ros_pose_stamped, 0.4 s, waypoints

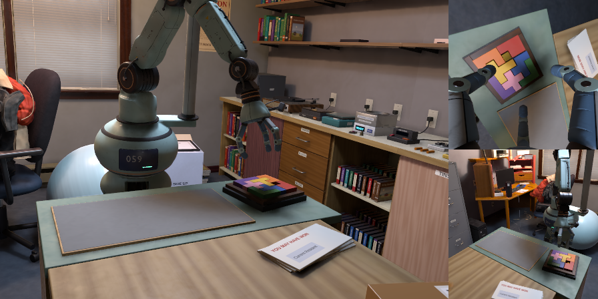R 441 355 155, 30 23 -93, 80 -59 11, 101, tips 0 -59 147, 51 30 147, -50 29 147. Base. Camera 1531 -70 438, -94 26 -24, 25 97 6
pose: {position: {x: 0.4410, y: 0.3552, z: 0.1546}, orientation: {x: -0.871, y: -0.452, z: -0.189, w: 0.033}}
gripper: {position: 0.1012}
thumb: {thumb_x: 0.0000, thumb_y: -0.0586, thumb_z: 0.1468}
index: {index_x: 0.0509, index_y: 0.0296, index_z: 0.1466}
middle: {middle_x: -0.0505, middle_y: 0.0292, middle_z: 0.1467}
base: {forward: 0.0000, left: 0.0000, turn_left: 0.000}

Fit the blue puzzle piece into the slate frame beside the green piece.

pose: {position: {x: 0.4248, y: 0.3429, z: 0.1737}, orientation: {x: -0.863, y: -0.449, z: -0.228, w: 0.040}}
gripper: {position: 0.1015}
thumb: {thumb_x: 0.0000, thumb_y: -0.0588, thumb_z: 0.1467}
index: {index_x: 0.0511, index_y: 0.0299, index_z: 0.1469}
middle: {middle_x: -0.0504, middle_y: 0.0290, middle_z: 0.1472}
